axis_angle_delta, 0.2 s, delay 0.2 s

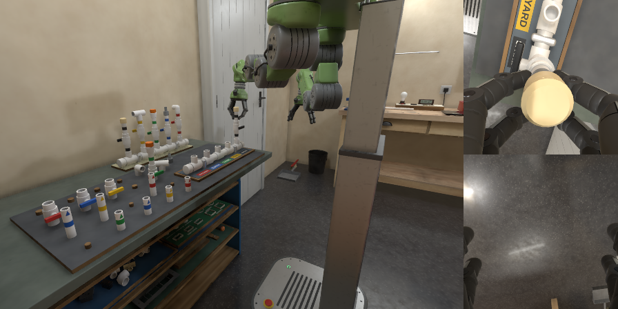R 261 -543 164, 0 0 -100, 99 -16 0, 126, tips 18 -74 147, 18 74 147, -18 74 147, -18 -74 147. L 516 -224 208, 0 17 -99, 97 24 4, 15, tips 19 16 147, 18 -15 145, -18 -7 143, -18 6 143. Base. Camera -163 874 417, 52 -79 -31, -84 -54 -2

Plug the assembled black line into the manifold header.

right position: 0.0 0.0 0.0; middle: 0.0 0.0 0.0
left position: 0.1 0.0 -0.3; rotation: 0.03 -1.00 0.02 0.1; gripper: 0.1; thumb: 0.0 -1.0 -0.4; index: 0.0 1.3 -0.5; middle: 0.0 0.4 -0.2; ring: 0.0 -0.3 -0.1
base: 0.0 0.0 0.0
